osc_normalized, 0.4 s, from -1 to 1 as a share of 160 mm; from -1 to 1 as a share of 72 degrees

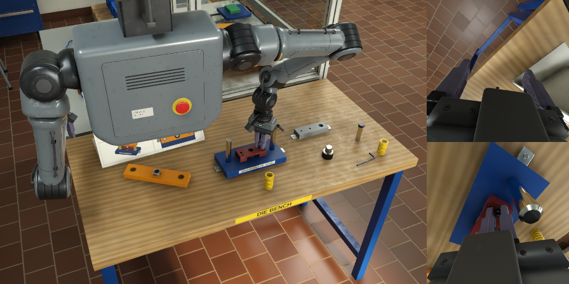R 224 -415 72, 0 0 -100, -69 -72 0, 12. L 379 300 132, 0 0 -100, 63 -77 0, 94. Base. Camera -938 119 1144, 73 -22 -64, -29 -96 0

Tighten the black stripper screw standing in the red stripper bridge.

[0.000, -0.001, -0.005, -0.001, 0.000, -0.003, 0.43, 0.000, 0.000, 0.000, 0.000, 0.000, 0.000, -1.00, 0.000, 0.000, 0.000]
